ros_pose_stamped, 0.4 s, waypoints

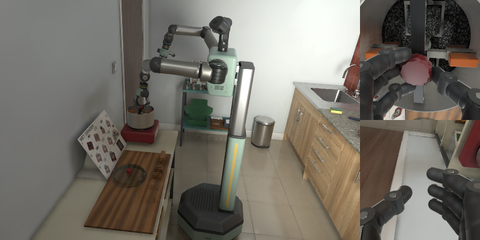R 553 -394 467, 27 9 -96, -28 96 1, 19, tips 0 -19 145, 23 17 147, 0 18 147, -23 17 146. L 598 4 251, 12 2 -99, -99 -7 -12, 33, tips 0 21 143, 23 -19 145, 0 -30 147, -23 -11 143. Base. Camera 55 1762 1016, 13 -90 -43, -99 -16 5
right_pose: {position: {x: 0.5534, y: -0.3941, z: 0.4667}, orientation: {x: -0.139, y: 0.980, z: 0.024, w: 0.139}}
right_gripper: {position: 0.0192}
right_thumb: {thumb_x: 0.0000, thumb_y: -0.0193, thumb_z: 0.1450}
right_index: {index_x: 0.0230, index_y: 0.0173, index_z: 0.1465}
right_middle: {middle_x: 0.0000, middle_y: 0.0176, middle_z: 0.1465}
right_ring: {ring_x: -0.0230, ring_y: 0.0174, ring_z: 0.1463}
left_pose: {position: {x: 0.5978, y: 0.0036, z: 0.2506}, orientation: {x: -0.730, y: 0.681, z: -0.037, w: 0.047}}
left_gripper: {position: 0.0325}
left_thumb: {thumb_x: 0.0000, thumb_y: 0.0206, thumb_z: 0.1431}
left_index: {index_x: 0.0230, index_y: -0.0191, index_z: 0.1451}
left_middle: {middle_x: 0.0000, middle_y: -0.0297, middle_z: 0.1468}
left_ring: {ring_x: -0.0230, ring_y: -0.0109, ring_z: 0.1433}
base: {forward: 0.0000, left: 0.0000, turn_left: 0.000}

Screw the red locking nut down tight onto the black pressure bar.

right_pose: {position: {x: 0.5542, y: -0.3954, z: 0.4659}, orientation: {x: -0.135, y: 0.981, z: 0.021, w: 0.140}}
right_gripper: {position: 0.0195}
right_thumb: {thumb_x: 0.0000, thumb_y: -0.0194, thumb_z: 0.1450}
right_index: {index_x: 0.0230, index_y: 0.0172, index_z: 0.1466}
right_middle: {middle_x: 0.0000, middle_y: 0.0179, middle_z: 0.1466}
right_ring: {ring_x: -0.0230, ring_y: 0.0174, ring_z: 0.1462}
left_pose: {position: {x: 0.6002, y: 0.0061, z: 0.2496}, orientation: {x: -0.519, y: 0.853, z: -0.046, w: 0.036}}
left_gripper: {position: 0.0182}
left_thumb: {thumb_x: 0.0000, thumb_y: -0.0030, thumb_z: 0.1327}
left_index: {index_x: 0.0230, index_y: -0.0069, index_z: 0.1412}
left_middle: {middle_x: 0.0000, middle_y: -0.0012, middle_z: 0.1371}
left_ring: {ring_x: -0.0230, ring_y: -0.0083, ring_z: 0.1415}
base: {forward: 0.0000, left: 0.0001, turn_left: 0.001}
